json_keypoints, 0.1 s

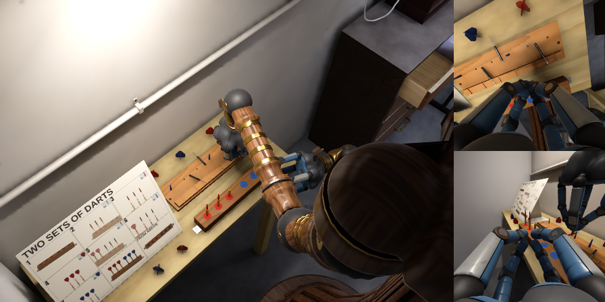R 443 -77 110, 42 91 -2, 64 -31 -71, 15, tips 0 -17 179, 17 0 179, 0 17 179, -17 0 179. L 605 -61 112, 3 -2 -100, 38 -92 3, 0, tips 0 8 180, 8 0 180, -1 -10 180, -10 0 180. Base. Camera 46 575 1431, 37 -40 -84, -70 -71 3
{"right": {"points": [392.7, -186.4, 111.8, 431.7, -72.1, 122.3, 453.9, -82.7, 97.7], "thumb": [0.0, -17.4, 179.0], "index": [17.3, 0.4, 179.2], "middle": [-0.3, 17.1, 179.1], "ring": [-17.1, 0.1, 178.9]}, "left": {"points": [601.4, -58.9, 232.0, 609.2, -70.6, 112.4, 601.5, -52.2, 111.8], "thumb": [0.0, 8.4, 179.5], "index": [8.2, -0.1, 180.1], "middle": [-0.7, -9.8, 180.0], "ring": [-10.1, 0.1, 179.6]}, "base": [0.0, 0.0, 0.000]}

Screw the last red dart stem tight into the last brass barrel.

{"right": {"points": [392.3, -186.2, 112.0, 431.2, -71.8, 122.5, 453.7, -82.7, 97.5], "index": [17.6, 0.4, 179.3], "middle": [-0.3, 17.2, 179.2], "ring": [-17.4, 0.1, 179.1]}, "left": {"points": [567.2, -18.7, 247.4, 573.6, -27.6, 127.5, 563.1, -10.5, 127.4], "thumb": [0.0, -2.5, 173.5], "index": [-8.0, -0.3, 170.6], "middle": [-0.5, 8.7, 169.1], "ring": [6.8, 0.0, 169.7]}}
